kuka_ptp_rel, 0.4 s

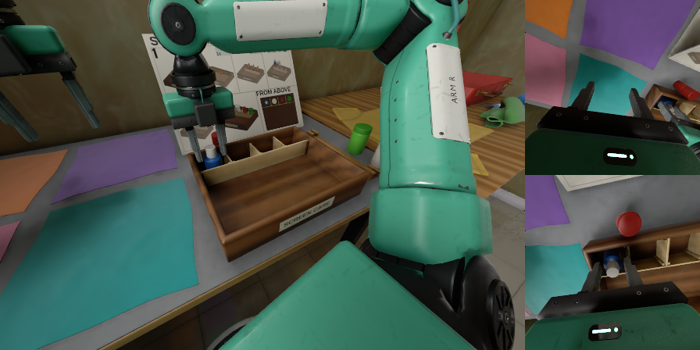R joints -41 142 70 113 129 -88 75, 449 -146 72, 0 0 -100, -13 -99 0, 42. L joints 128 22 -93 86 -54 104 -110, 520 55 159, -1 0 -100, 3 -100 0, 66. Torso joints 259. Base. Head -36 40. Camera 123 -50 279, 62 -44 -65, -58 -81 0

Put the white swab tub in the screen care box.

R: PTP_REL {A1 1.82, A2 0.49, A3 1.69, A4 -3.52, A5 2.46, A6 -3.87, A7 -1.33}
L: PTP_REL {A1 -0.04, A2 -0.05, A3 -0.02, A4 -0.07, A5 -0.02, A6 0.00, A7 -0.03}
